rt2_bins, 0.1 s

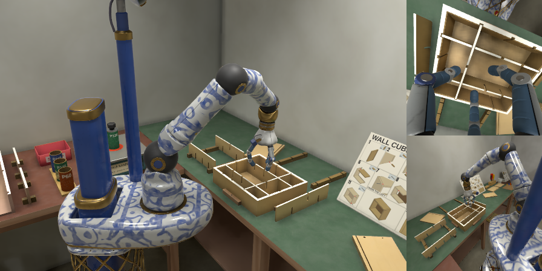R 431 242 146, -4 -6 -100, -38 93 -4, 60, tips 0 -37 147, 33 19 147, -33 19 147. Base. Camera 216 -1082 838, -2 92 -40, 100 1 -1

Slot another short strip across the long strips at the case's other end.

0 124 142 128 127 133 114 187 128 131 128 126 127 128 130 127 128 128 128 128
